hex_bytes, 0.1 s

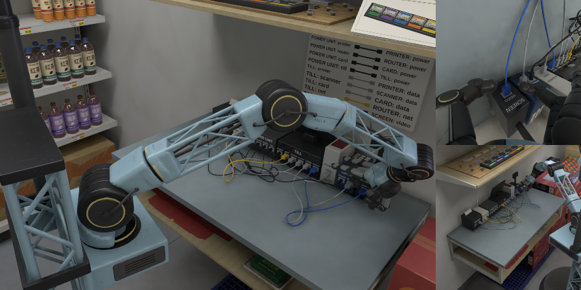R 516 791 1087, -26 80 54, -55 -58 60, 41, tips 0 -34 158, 30 124 157, 0 31 160, -30 123 158. Base. Camera 851, 1 49 87, 100 -2 0

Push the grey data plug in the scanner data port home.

81E83B78085A7FC7FDBBF800800800800800800800800800800800800800800800
